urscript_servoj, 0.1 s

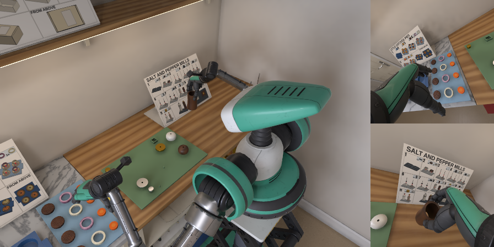R joints 65 47 -37 109 45 -99 64, 556 -229 219, 7 18 -98, 91 -41 -1, 45, tips 15 13 125, 23 73 125, 6 74 125, -10 43 56, -22 42 50. L joints -4 55 55 126 63 -108 16, 342 480 239, 0 0 -100, -96 -26 0, 96, tips 15 12 123, 21 -106 124, 4 -106 125, -13 -107 122, -28 -104 102. Torso joints 265. Base. Camera -231 654 1037, 52 -55 -65, -73 -69 0
servoj([1.1289, 0.8170, -0.6426, 1.8993, 0.7870, -1.7318, 1.1195]) # right
rq_move(135) # right
set_thumb([0.015, 0.013, 0.125]) # right
set_index([0.023, 0.073, 0.125]) # right
set_middle([0.006, 0.074, 0.125]) # right
set_ring([-0.010, 0.043, 0.056]) # right
set_little([-0.022, 0.042, 0.050]) # right
servoj([-0.0652, 0.9622, 0.9685, 2.2047, 1.1074, -1.8789, 0.2805]) # left
rq_move(0) # left
set_thumb([0.015, 0.012, 0.123]) # left
set_index([0.021, -0.106, 0.124]) # left
set_middle([0.004, -0.106, 0.125]) # left
set_ring([-0.013, -0.107, 0.122]) # left
set_little([-0.028, -0.104, 0.102]) # left
set_torso([0.265])
set_base([0.000, 0.000, 0.0000])

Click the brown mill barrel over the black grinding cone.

servoj([1.1261, 0.8841, -0.5980, 1.8709, 0.7685, -1.7822, 1.1663]) # right
rq_move(175) # right
set_thumb([0.017, 0.042, 0.119]) # right
set_index([0.023, 0.060, 0.122]) # right
set_middle([0.006, 0.060, 0.121]) # right
set_ring([-0.010, 0.044, 0.056]) # right
set_little([-0.021, 0.041, 0.051]) # right
